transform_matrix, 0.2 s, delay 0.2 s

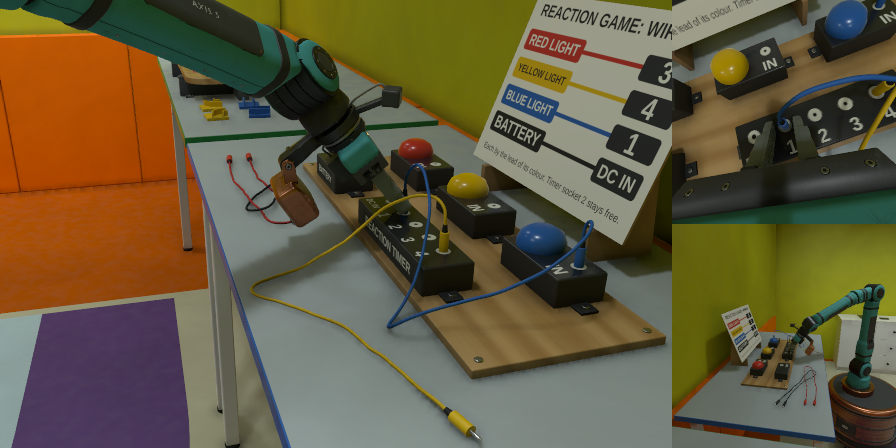R 657 155 73, 60 -19 -78, -31 -95 0, 25. Camera 174 -626 418, 41 83 -39, 90 -44 1
matrix: 0.741 -0.310 0.596 0.657 -0.241 -0.951 -0.194 0.155 0.627 0.000 -0.779 0.073; gripper: 0.025

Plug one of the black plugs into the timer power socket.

matrix: 0.741 -0.309 0.596 0.651 -0.241 -0.951 -0.194 0.160 0.627 0.000 -0.779 0.084
